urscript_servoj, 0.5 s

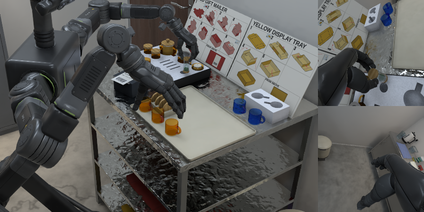R joints 110 63 -58 99 -96 106 -148, 428 -356 415, 0 0 -100, 100 0 0, 96, tips 15 -12 123, 21 106 124, 4 106 125, -13 107 122, -28 104 102. L joints 71 88 -69 89 100 -55 -19, 449 527 132, 0 0 -100, -96 27 0, 23, tips 15 -27 124, 24 -66 126, 6 -65 125, -10 -43 56, -22 -42 51. Torso joints 308. Base. Camera 550 -1325 1036, -10 84 -53, 99 12 0
servoj([1.9248, 1.1078, -1.0118, 1.7222, -1.6789, 1.8573, -2.5837]) # right
rq_move(0) # right
set_thumb([0.015, -0.012, 0.123]) # right
set_index([0.021, 0.106, 0.124]) # right
set_middle([0.004, 0.106, 0.125]) # right
set_ring([-0.013, 0.107, 0.122]) # right
set_little([-0.028, 0.104, 0.102]) # right
servoj([1.2437, 1.5379, -1.2009, 1.5450, 1.7493, -0.9600, -0.3247]) # left
rq_move(193) # left
set_thumb([0.015, -0.027, 0.124]) # left
set_index([0.024, -0.066, 0.126]) # left
set_middle([0.006, -0.065, 0.125]) # left
set_ring([-0.010, -0.043, 0.056]) # left
set_little([-0.022, -0.042, 0.051]) # left
set_torso([0.308])
set_base([0.000, 0.000, 0.0000])

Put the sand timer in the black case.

servoj([1.2170, 1.5713, -1.2098, 1.4844, 1.8434, -0.9590, -0.4620]) # left
rq_move(233) # left
set_thumb([0.016, -0.036, 0.122]) # left
set_index([0.023, -0.062, 0.125]) # left
set_middle([0.006, -0.061, 0.124]) # left
set_little([-0.021, -0.041, 0.052]) # left
set_base([0.000, 0.000, -0.0005])
